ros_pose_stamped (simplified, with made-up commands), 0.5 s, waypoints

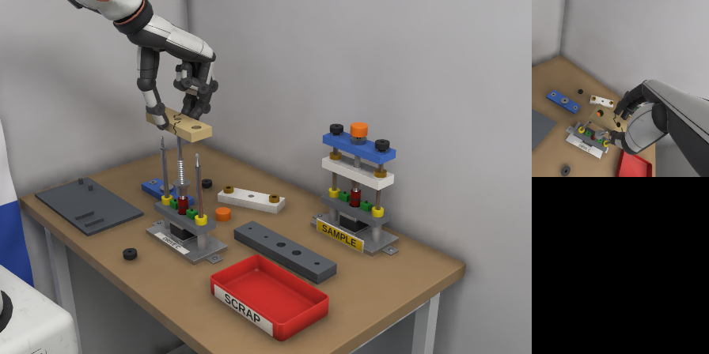R 550 99 260, -1 0 -100, 99 -12 0, 37, tips 22 38 176, 34 96 178, 10 96 177, -14 61 80, -31 59 72. Base. Camera -166 -754 651, 67 61 -42, 66 -75 -1
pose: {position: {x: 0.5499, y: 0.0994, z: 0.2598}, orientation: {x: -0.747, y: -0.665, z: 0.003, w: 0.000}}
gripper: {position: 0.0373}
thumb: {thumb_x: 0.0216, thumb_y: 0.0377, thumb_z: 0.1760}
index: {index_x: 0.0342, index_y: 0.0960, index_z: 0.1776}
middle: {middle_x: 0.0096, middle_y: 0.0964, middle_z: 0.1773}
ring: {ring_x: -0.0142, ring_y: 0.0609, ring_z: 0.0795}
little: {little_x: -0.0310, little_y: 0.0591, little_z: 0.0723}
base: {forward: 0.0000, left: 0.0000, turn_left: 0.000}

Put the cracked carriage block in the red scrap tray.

pose: {position: {x: 0.5435, y: 0.0669, z: 0.2645}, orientation: {x: -0.747, y: -0.665, z: 0.003, w: 0.000}}
gripper: {position: 0.0225}
thumb: {thumb_x: 0.0266, thumb_y: 0.0797, thumb_z: 0.1600}
index: {index_x: 0.0312, index_y: 0.0743, index_z: 0.1707}
middle: {middle_x: 0.0076, middle_y: 0.0764, middle_z: 0.1693}
ring: {ring_x: -0.0144, ring_y: 0.0613, ring_z: 0.0792}
little: {little_x: -0.0302, little_y: 0.0585, little_z: 0.0732}
base: {forward: -0.0001, left: 0.0000, turn_left: 0.000}
